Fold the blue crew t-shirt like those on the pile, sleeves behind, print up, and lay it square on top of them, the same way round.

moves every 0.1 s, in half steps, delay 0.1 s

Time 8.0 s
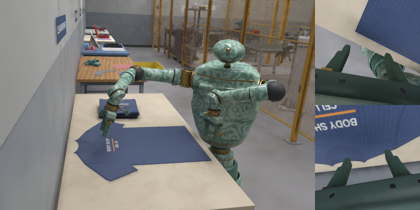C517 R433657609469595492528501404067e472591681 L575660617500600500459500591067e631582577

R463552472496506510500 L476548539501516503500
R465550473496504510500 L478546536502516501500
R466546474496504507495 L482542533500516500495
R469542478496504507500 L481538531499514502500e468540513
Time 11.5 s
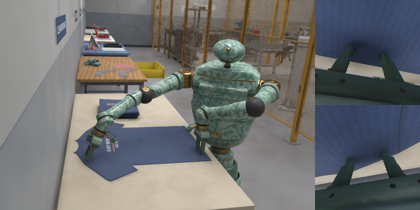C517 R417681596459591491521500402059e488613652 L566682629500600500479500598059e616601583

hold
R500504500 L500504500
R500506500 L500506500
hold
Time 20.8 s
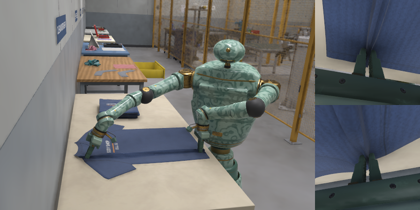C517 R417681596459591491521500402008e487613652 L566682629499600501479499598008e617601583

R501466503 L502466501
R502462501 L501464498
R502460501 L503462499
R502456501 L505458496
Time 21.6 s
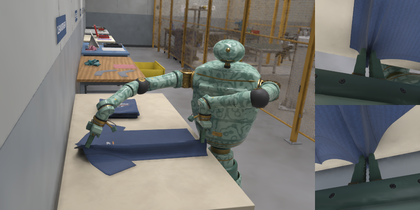C517 R418665596459591491520500402008e480601660 L568666627499600500480499598008e620589581

R513446501500506500500 L521446478498504499500
R517444503500506500500 L524446473498506499500
R520444503501506498500 L526446469501508498500
R520444503501508498500 L527446465501508498500
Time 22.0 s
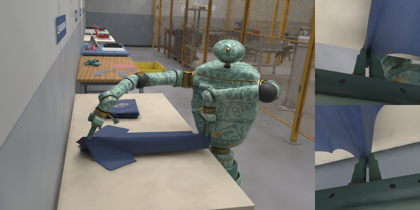C517 R420654596458591492517499401008e478593663 L571655622499600500483500599008e628581579

R522444502502508501500 L529446461500508500500
R524444503502508501500 L533446459498508499500
R526446504500508500500 L533446459498508499500
R527448505498510499500 L534448457498508499500
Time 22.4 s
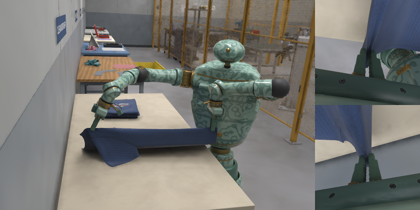C517 R426640597458591496510500401008e478584666 L578641613499600500490500600008e643573577

R528448504497510501500 L532450456497508498500
R528450504497508501500 L532452456497508498500
R528452504496508500500 L531454458497508498500
R526456504496508500500 L530456460494508499500
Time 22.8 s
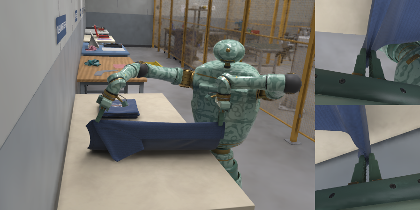C517 R431631598458591496505498400008e478579668 L584632605499600499495501600008e651569577

R526460504494508501500 L527460460492508497500e536490503
R524462503493508500500 L525464464494508499500
R522466502494508499500 L523466467494506499500
R521468501496508500500 L521468470493506500500
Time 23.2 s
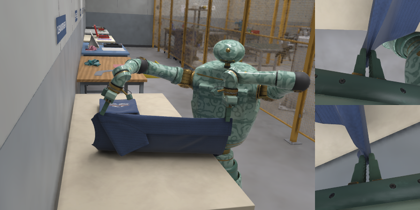C517 R437621598458590494498493400008e478573672 L591622595499600494502506600008e662566578

R520474503496506500500 L518474476494506499500
R511484502497502501500 L511486486
L505496496498500499500
hold
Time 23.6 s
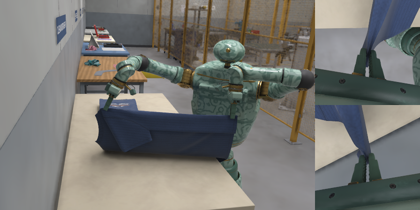C517 R440617599458590493495490401008e478572673 L593618591499600491506509599008e665565579

hold
R502498501
hold
L500498500
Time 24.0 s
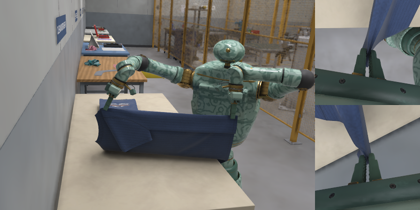C517 R440617599458590494495490401008e478572673 L594618591499600491505509599008e665565579

R502496501 L501496498
R509488501497502501500 L509488489497502501500
R515476502494506501500 L515478479494504501500
R521468504493508500500 L522470472493506500500
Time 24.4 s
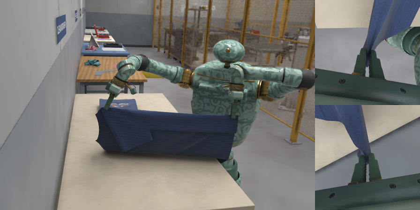C517 R442615599457590493493488401008e478570674 L595616588499599489507511599008e667565579

R526466504492506502500 L523466467493508500500
R527464505492508502500 L525462464490508501500
R528460504490508501500 L525460459490508501500
R533456504490508501500 L527456456488508500500
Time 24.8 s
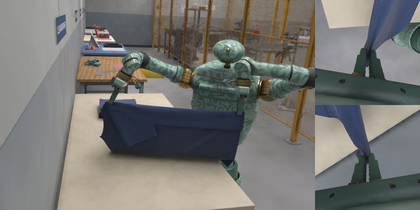C517 R447608599456589490488483402008e479568676 L599609581497599483512517598008e672564580

R536452503489510503500 L531454453487510502500
R538450503486512503500 L531450451485510502500
R541448502486510503500 L532448449485510502500
R542446505486510503500 L532446449485510502500
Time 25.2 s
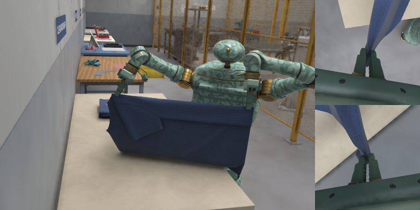C517 R456597600454587484481472406008e480562680 L606598569493596474519527594008e680563583

R542444505486512503500 L530446448485510502495
R543442503485512505500 L530444448485510502500
R543442503485510505500 L530442448483510504500
R543440503485510505500 L529442450483510504500
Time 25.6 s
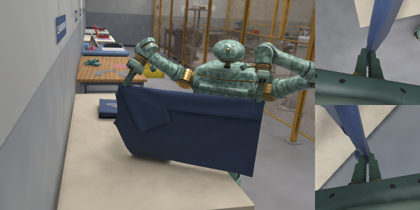C517 R465585600450584478474461411007e483557682 L612586558488593464526538589006e685564585

R540440504485510505500 L527442453483510504500
R538440503485510505495 L526442455483508504500
R537442502485510505500 L524442458483508504500
R534442502488508504500 L519442462485508505500
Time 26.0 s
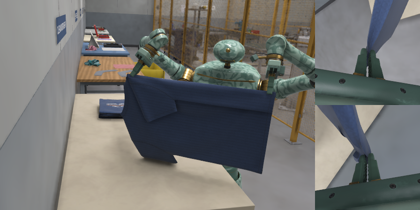C517 R474572601445579473470451419005e487551682 L617573548482588455531548582006e688564586

R531444503490508505500 L518444467488506504500
R527446502490506505500 L516446470489506503500
R522448502491506504500 L514448473489504503500
R518450502493506503500 L511450479491504504500
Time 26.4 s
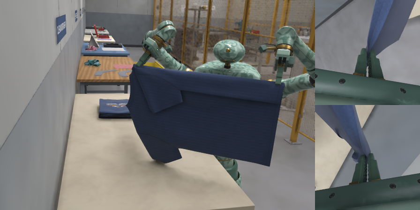C517 R480560601442575470467444424005e492545682 L621562541478583449533555577006e686562586

R515452502493504503500 L509452485491504504500
R513454501493502503500 L508454486
R511456502495502504500 L506456490494502501500
R506462501 L504462493
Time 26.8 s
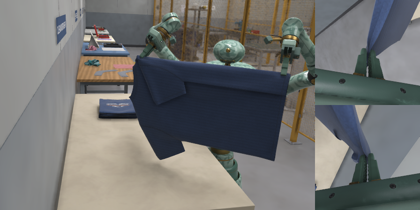C517 R483552601440573468467441427005e495541682 L622553538475581447533559574006e685560586

R504466500499502502500 L505466496
R502468501497502501500 L501468498497500501500
R501472503 L500472500
R501482503 L502482501
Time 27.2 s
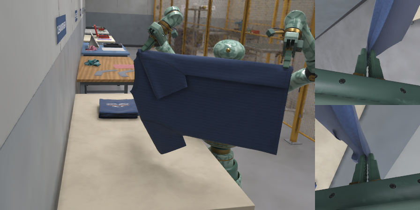C517 R483544601439572468466440428005e500537681 L622545537474580446533560573006e681556588

hold
L502500501
hold
hold
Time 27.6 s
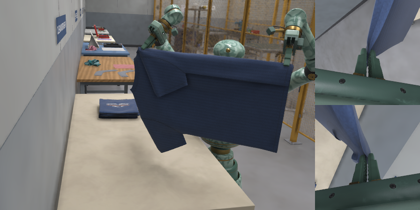C517 R484543601439572468467440428005e501537681 L622545537474580446533560573006e681555588

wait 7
B501501496
B501503488
B502506477
B504509467
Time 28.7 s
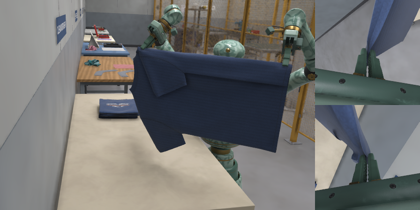C517 R482543603438572469465440429005e501537684 L619545536473580446535560572006e678555584

B506511457
B506513448
B507515440
B508516433
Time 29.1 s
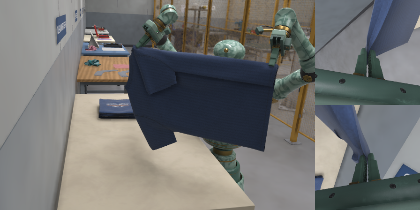C517 R474543618435572478455440434005e505537696 L601545532466580451545560566006e664555571

B509518428
B510519424
B511519421
B510520420
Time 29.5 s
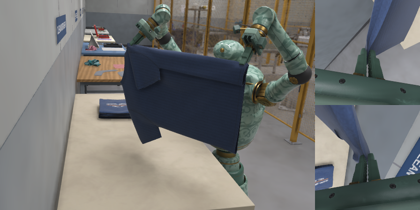C517 R466543642431572493442439445005e513537712 L571545531456580459558560555006e640555555

B510520420
B510519422
B510518425
B509517429
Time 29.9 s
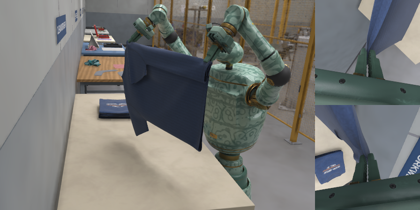C517 R463543667431572507432439459005e522537724 L543545536448580469568560542006e619555546

B508516435
B507515443
B506513451
B505510460
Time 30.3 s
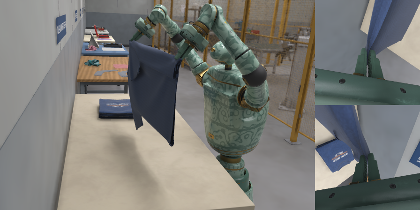C517 R465543690434572520425439473005e534537734 L517545547443580480575560527006e594555541

B504507470
B502505480
B501502490
hold
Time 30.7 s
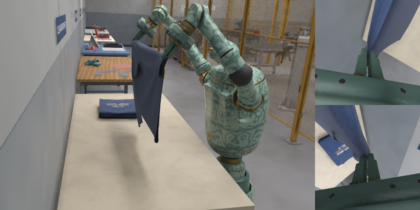C517 R468543702436572527423439480005e541537739 L505545554442580486577560520006e581555540

hold
hold
hold
hold
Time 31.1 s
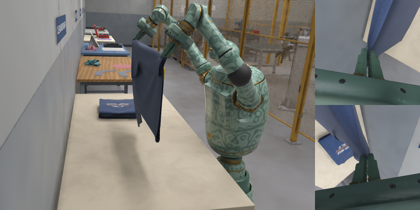C517 R468543702436572527423439480005e541537739 L505545554441580486577560520006e581555540

hold
hold
hold
hold
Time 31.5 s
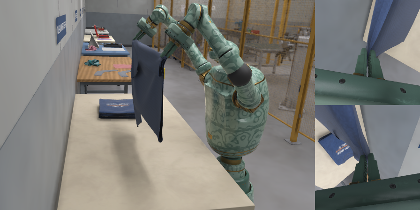C517 R468543702436572527423439480005e541537739 L505545554441580486577560520006e581555540

hold
hold
hold
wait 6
R491500499 L488500497
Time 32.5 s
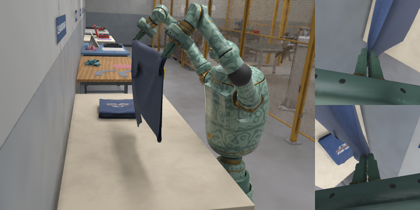C517 R468543702436572527423439480005e541537739 L505545554441580486577560520006e581555540

R478502498 L473502495
R465506495499502502500 L459506494499502502500
R461506495500502504500 L453506492498502503500
R459504494500502504500 L449506492498502503500
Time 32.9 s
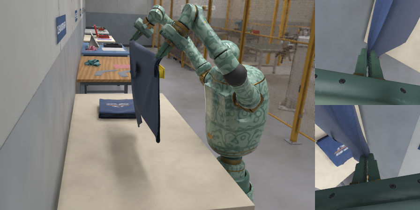C517 R462544701436572527423439481005e538538736 L499546553441580486577560519006e578556542

R457504494500502504500 L445504490500502504500
R452506494 L443504490500502504500
R452506494500502504500 L443506490497502505500
R457506494500504504500 L447506491
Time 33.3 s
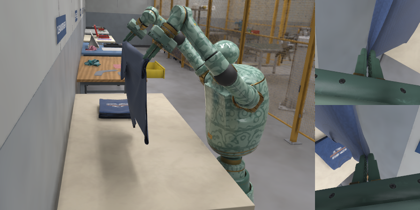C517 R451546699435571528424437482005e532541729 L485548550439578487576562518006e568558549

R461504495 L451502491498502503500
R467502496501502503500 L460502492498502503500
R475504499 L468504494
R496510502500500500500 L491508499499500502500
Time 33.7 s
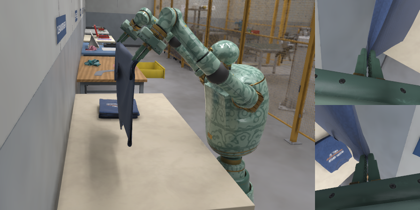C517 R443547698435570529425436483005e529543723 L475549549438577488576563516006e562557556

R516516505499500497500 L517514503499500497500
R531520507501502494500 L532520506501500494500
R535524508503502492500 L535526505503500492500
R535528508502502489500 L535530505502500489500
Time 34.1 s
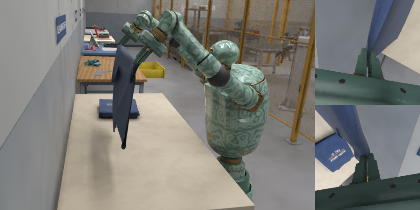C517 R447551699436571529423438483005e529543727 L479553550440579488577562517006e563560552

R538532512500502488500 L538532507503500488500
R542534512502500489500 L541534509503500488500
R545536511503500488500 L546536510503502488500
R548540511502502485500 L549538509501500487500
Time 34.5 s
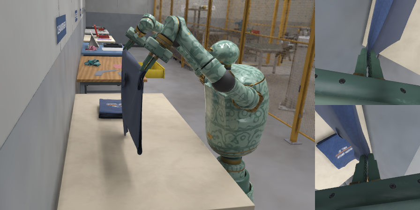C517 R455558701441575530419444482005e531543734 L487560551446583489581555518005e568563545

R550542510502502485500 L549540509502500485500
R552544511502502485500 L552542511504500486500
R553544514502502485500 L554544512505500484500
R555546513502500485500 L554546512503502483500
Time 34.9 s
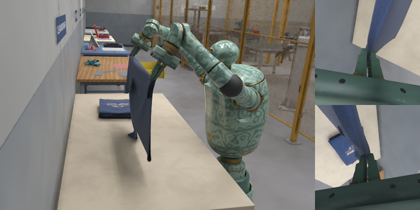C517 R466569703450581532413454481005e534544742 L498570554455589491587546519005e576567537

R557546514502500485500e504512531 L555546513503502483500
R557548514503502483500 L558548513503500483500
R558548513503502483500 L558548513503500483500
R558548513503500483500 L556548511503500483500
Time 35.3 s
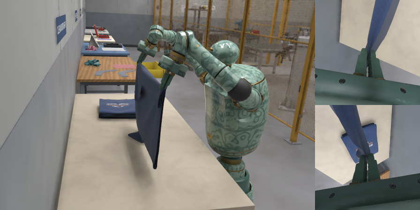C517 R476578705458584534409462480005e535546747 L508579556463593493591537519005e581569533

R557548514503500483500 L556548511503500483500
R557550514503502483500 L556548511505500484500
R556548511503502483500 L556548511505500484500
R555546510503500483500 L556546511503500483500
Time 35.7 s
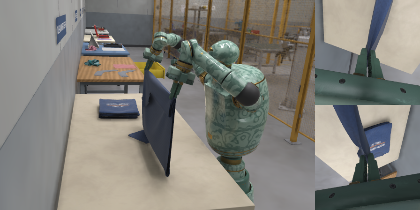C517 R488588708467587536406473480005e536549753 L520590558473596495594527521005e588572528

R554546512503500483500 L554546512503500483500
R553546514504500486500 L552544511502500485500
R551542513504502486500 L550542510502500485500
R550538510504502486500 L549540509504500486500
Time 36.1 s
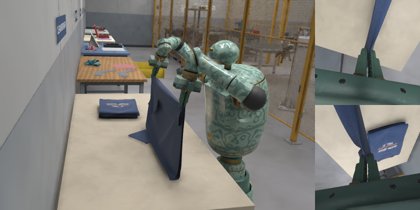C517 R500599710477590538404484479005e536553758 L532601561485599497597515521005e595576525

R546538510501500487500 L546538510504500486500
R541536509503500488500 L543536510503500488500
R539534510503500488500 L540534511502500489500
R537530509502500489500 L537530509502500489500
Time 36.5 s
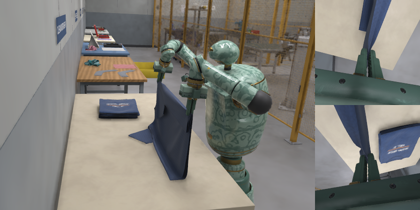C517 R508606712484590540403492479005e536556760 L539608563492600499597508521005e599578523

R534526507501500491500 L534526507502502489500
R529524506503502492500 L530524505501500491500
R525520506503500492500 L526522504503500492500
R516512505 L517512503
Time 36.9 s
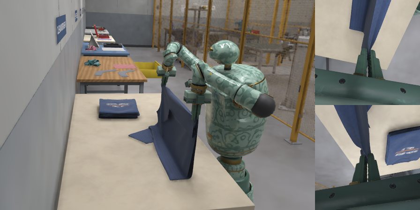C517 R515613713490591541402499479005e535559762 L547614564499600501598501521005e603581522

hold
hold
hold
hold
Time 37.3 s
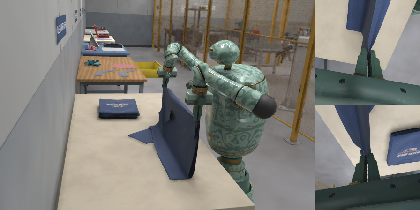C517 R515613714491591541402499479005e535560762 L547615564500600501598500521005e603582522

hold
hold
hold
hold
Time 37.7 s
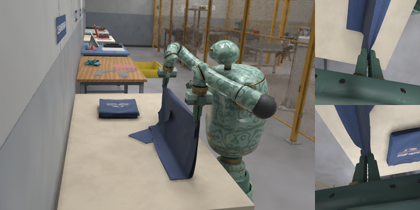C517 R515613714491591541402499479005e535560762 L547615564500600501598500521005e603581522

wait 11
R491502499 L490502496
R479504496 L480506495
R471508494 L473508495
R471510494 L469510493
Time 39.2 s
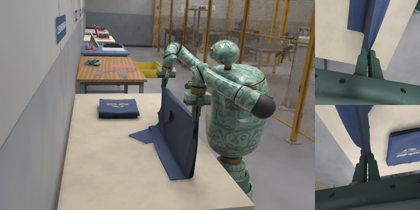C517 R512614713491591541402500479005e533560761 L544616564500600501598500521005e601582522

R471514494 L469512493
R466516493500500500500 L468516492
R466522493 L468522492
R466528493e479520489 L468528492498500499500
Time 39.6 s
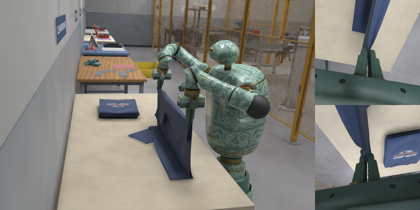C517 R505617711491591541402500479005e530561758 L537619562500600502598500521005e596583523

R468532494 L468532492
R468538494 L466536493
R468540494 L469540493
R466542493 L469542493
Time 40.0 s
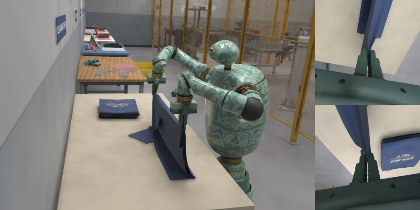C517 R498625710491591541402500479005e525566755 L530626561501600501598499521005e591587524

R469542493 L468540492
R469540493 L468538492
R468536494 L469538493
R470536495 L472536492
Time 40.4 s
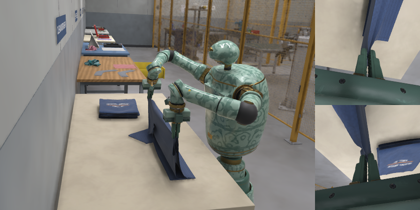C517 R491634708491591541402500479005e521571751 L522635559501600501598499521005e586591525

R473534495 L474532493499500502500
R475530494 L475530494
R477528495 L477528495
R479526496 L480526495
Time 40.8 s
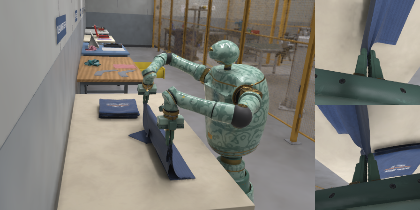C517 R485641707491591541402500479005e518575748 L517643558500600501598499521005e582595527

R482522496 L483522494
R486518496 L486518496
L492510497
R499502502
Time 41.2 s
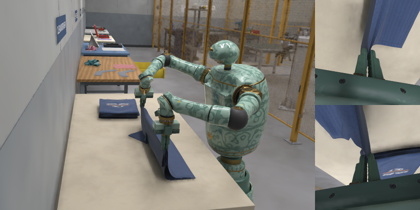C517 R481646706491591541402500479005e516577746 L513647557500600501598500521005e580597528

hold
hold
hold
hold
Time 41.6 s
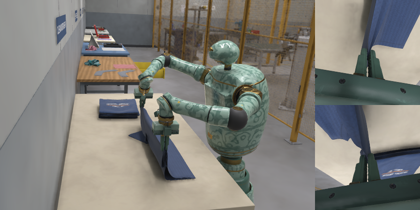C517 R481646706491591541402500479005e516577747 L513647557500600501598500521005e580597528

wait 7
R494506499 L494506499
R488514497 L488514497
R482520496 L484520495
R479522496 L482522496
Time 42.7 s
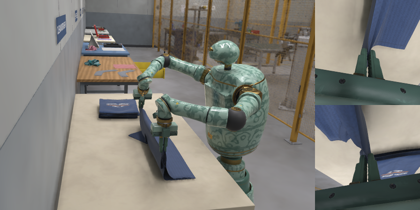C517 R478649706491591541402500479005e515579745 L510650556500600501598500521005e578598529

R479524496 L480524495
R476528497 L478526494
R473530495 L475528494
R471532494 L474532493
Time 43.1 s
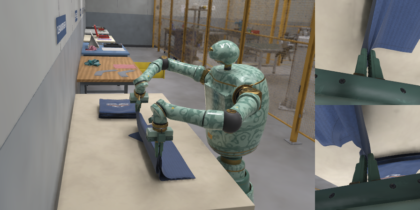C517 R473655705491591541402500479005e513583741 L505656555500600501598499521005e574602531

R469532493 L472532492
R468534494 L471534494
R466534493 L469534493497498501500
R465534492499498502500 L469534493
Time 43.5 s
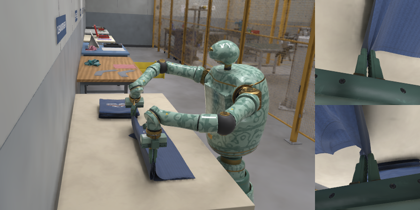C517 R466662703491591541402500479005e510588736 L498664554500600501598499522005e569606535

R465532492 L468532492
R465532492 L468532492
R466532493 L468530492
R465530495 L469528493
